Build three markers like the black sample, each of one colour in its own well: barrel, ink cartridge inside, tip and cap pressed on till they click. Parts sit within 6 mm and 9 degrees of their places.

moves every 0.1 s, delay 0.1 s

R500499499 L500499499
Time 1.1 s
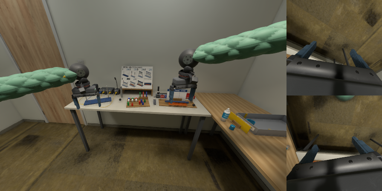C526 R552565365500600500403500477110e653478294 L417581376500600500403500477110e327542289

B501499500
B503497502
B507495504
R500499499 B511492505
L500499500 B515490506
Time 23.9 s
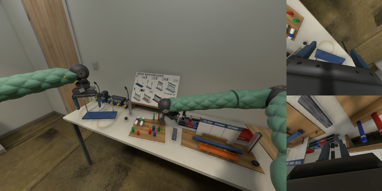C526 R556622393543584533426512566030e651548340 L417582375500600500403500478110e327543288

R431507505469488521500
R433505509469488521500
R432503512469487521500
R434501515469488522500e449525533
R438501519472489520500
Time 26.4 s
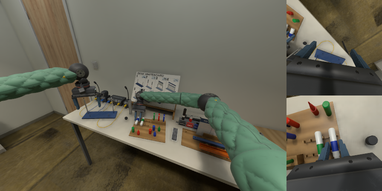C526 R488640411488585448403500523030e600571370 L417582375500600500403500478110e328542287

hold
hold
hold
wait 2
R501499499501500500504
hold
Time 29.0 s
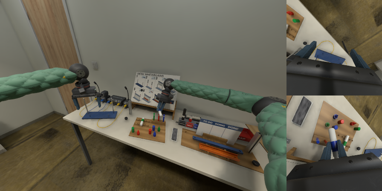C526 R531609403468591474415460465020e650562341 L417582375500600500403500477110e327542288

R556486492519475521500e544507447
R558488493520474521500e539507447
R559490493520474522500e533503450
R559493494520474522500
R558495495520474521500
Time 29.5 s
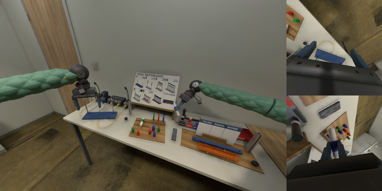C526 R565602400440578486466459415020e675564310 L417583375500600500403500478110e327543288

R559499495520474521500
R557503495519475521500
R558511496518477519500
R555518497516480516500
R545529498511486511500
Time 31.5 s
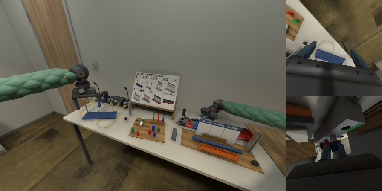C526 R608630398419553474530500405020e683568292 L416583376500600500403500478110e326543288

R499504499e497501508
hold
R499499499501500499500
hold
hold
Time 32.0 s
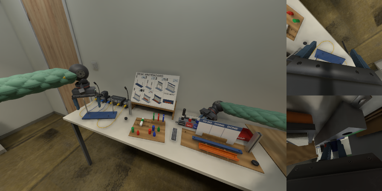C526 R608632398419553475530500405020e683568293 L416582376500600500403500477110e326543288

R500499499500500500510
R500499499500500500509
hold
hold
R499496498
R499489498
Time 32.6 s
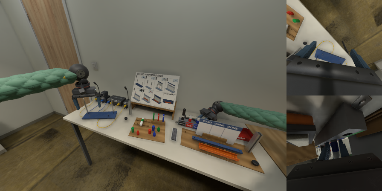C526 R608632398419553474530500405029e683568293 L417582376500600500403500478110e326543288

R499479499
R499464499
R497453499
R487450497498503498500
R473456495495506495500
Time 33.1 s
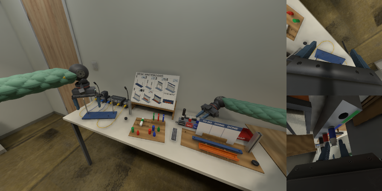C526 R608619398419553475530500405029e684566291 L416582375500600500403500478110e326543288

R456466495490512490500
R445478496486518485500
R442488498483522481500
R444495499481524480500
R444499500481526479500e483502538
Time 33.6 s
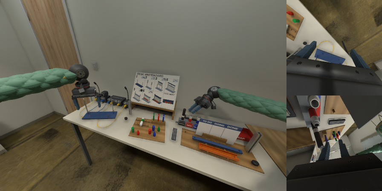C526 R586605397427566482503477403029e683564293 L416582376500600500403500477110e326543288

R447502500481525479500
R445503501480526478500
R444506502479527478500
R445507504480527478500e459502561
R444508504480527478500e452498564
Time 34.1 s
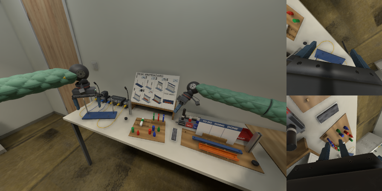C526 R557607398449585484448455428029e672565315 L417582376500600500403500478110e327543288

R444510505480527478500e446496564
R446512506480526478500e442498561
R445513507479527478500e435499560
R447515507480527478500e433500554 Le503502505
R447517509481525479500e430502550
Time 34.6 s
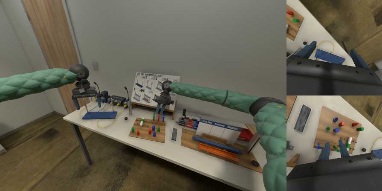C526 R528614401475591468408467480029e646564345 L417583375500600500403500478110e327543288

R447519511482523480500e429506544
R451526512486518485500e434512536
R456531512491513490500e443515527
R472532508496507494500e460517517
R488523504
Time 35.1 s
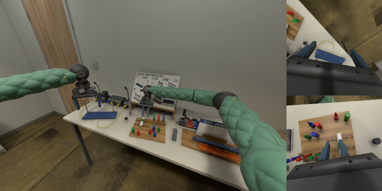C526 R502627407487585449402498521029e614566365 L417583375500600500403500478110e328543287

R499513500
hold
hold
hold
hold
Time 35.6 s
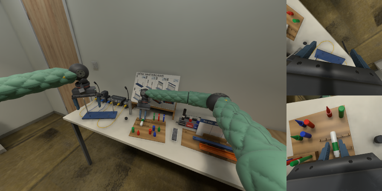C526 R499633408488585449403500523029e610569367 L417582375500600500403500478110e327542287

hold
R502499499
R503499499
hold
hold
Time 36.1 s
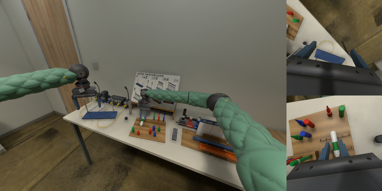C526 R499633408488585449403500523029e611569366 L417582375500600500403500478110e328542287

hold
R500506499500501500500
R499514499
R500516499
R500514499
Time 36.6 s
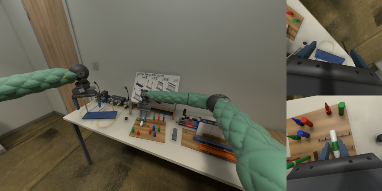C526 R499637409488585449403500524029e611570367 L417582375500600500403500477110e328542287

R500508499
hold
hold
R501498499500500500484
hold
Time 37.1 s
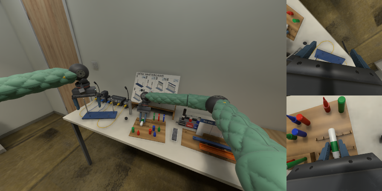C526 R499640408488585449403500524029e610573366 L417582375500600500403500478110e328542287

hold
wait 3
R500490499500500500504
R502479499e496494502
R508462499501499501500e503485500
R517451498502498502500e512481496
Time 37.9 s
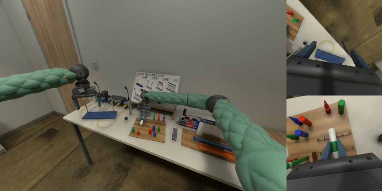C526 R499637408488585449403500524020e611571366 L417582375500600500403500478110e328542287

R530449497505494506500e526483489
R543453496509489509500e538483482
R552464496514483513500
R556470496518479517500
R560476496521477519500
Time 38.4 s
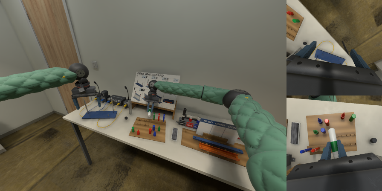C526 R516613407484589458401485507020e629560357 L417581375500600500403500478110e328542287

R560481495521476519500e558503453
R561483495522475520500e557502448
R559485494521476520500
R560488493522476520500
R559489492522476519500
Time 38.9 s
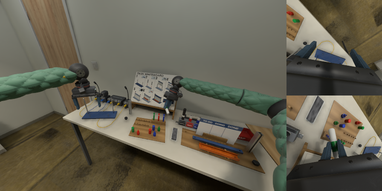C526 R548603405463591484420460455020e662561329 L417581375500600500403500477110e327542288

R561492491522475519500e538501441
R560493490522475520500
R559495490521476520500
R558498489521476519500
R556501489521477518500
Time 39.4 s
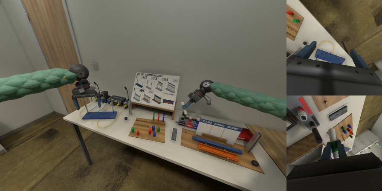C526 R580601401436577495465466413020e682563296 L417582375500600500403500477110e326543288

R558504488521477518500
R558510487518480516500
R556516487515483513500
R548527488510488509500
R538537490506493505500
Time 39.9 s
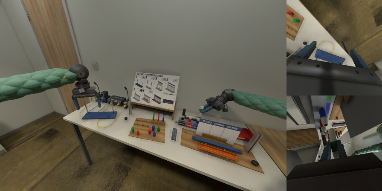C526 R607604396419558492504491400020e688560278 L416582376500600500403500477110e326543288

R521534494
R508525497
R500514498
hold
R499499499501500500500
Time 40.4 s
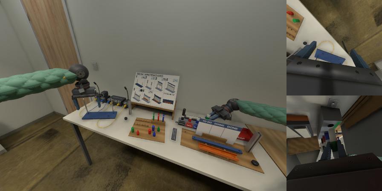C526 R621621393416553489513499401020e688560277 L416582376500600500403500477110e326543288

hold
hold
hold
hold
R498497498
R497497498
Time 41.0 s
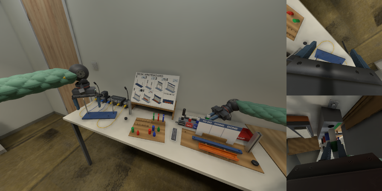C526 R621621393416553489513500401020e688560277 L416582376500600500403500478110e326543288

hold
hold
hold
R500501499
R500505499499500500500
R500509499
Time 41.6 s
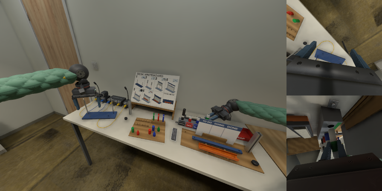C526 R621622393416553489513500401020e688560277 L416582376500600500403500477110e326543288

R500512499
R499516499
R500519498500500500500
R500524498
R500513500
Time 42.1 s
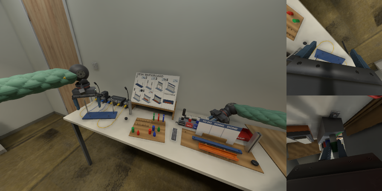C526 R621630393415552488513499401020e688562280 L417582376500600500403500477110e327543289

R499503499
hold
hold
R500498499
R500499499500500500510
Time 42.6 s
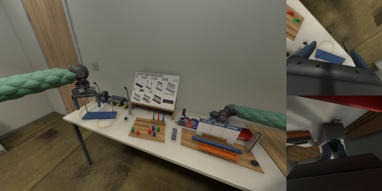C526 R621632393416553488513499401020e688562280 L416582376500600500403500478110e326543288

R500499499500500500509
hold
hold
R499496499
R499489499
R499481499
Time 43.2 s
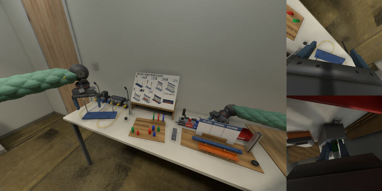C526 R621632393416552488513499401029e687562280 L416582376500600500403500478110e326543288

R499467499
R498457499500500500495
R489456498500500499500
R477462498500501498500
R461470500499505493500
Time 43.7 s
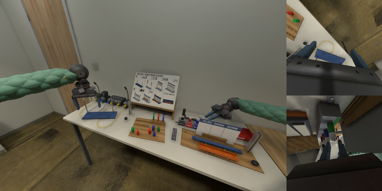C526 R620618393416553488513499401024e688560277 L416582376500600500403500478110e326543288

R449479501497508487500
R442485502496511482500
R441490504496513479500
R440494506496515477500
R442496507495515477500e482509550 Le503502505
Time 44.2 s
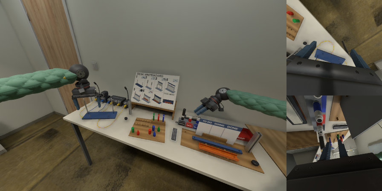C526 R597606394428569496500493400024e687560282 L416582376500600500403500477110e326543288

R442498508495515477500e475508561
R441498509495515476500e467505571
R440500510495515475500
R444500511495515476500
R443502511496515477500
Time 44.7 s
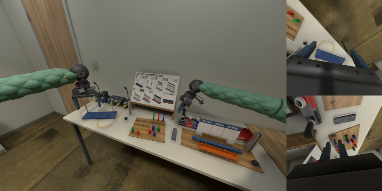C526 R564606399467594503467491406024e674563311 L417582376500600500403500478110e327543288

R444503512496513479500
R443505514497510484500e436499567
R444508515498507490500e442500554
R450512515
R460515512
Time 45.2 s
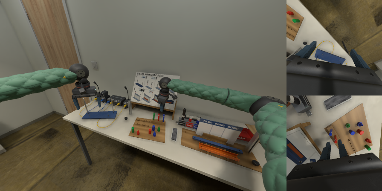C526 R535609407499600500447499415024e646563345 L417582375500600500403500478110e327543288

R476516507
R490514502
R499508500
hold
hold
